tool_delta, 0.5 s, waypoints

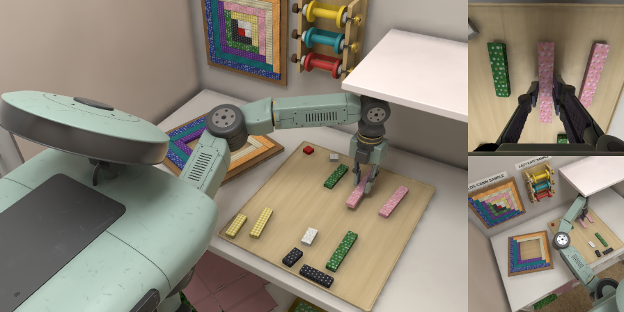R 302 891 959, 0 100 0, 82 0 -58, 24. Base. Camera 939, -4 63 78, 100 6 0

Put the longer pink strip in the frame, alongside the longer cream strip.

R508322486501502443490 B500500500
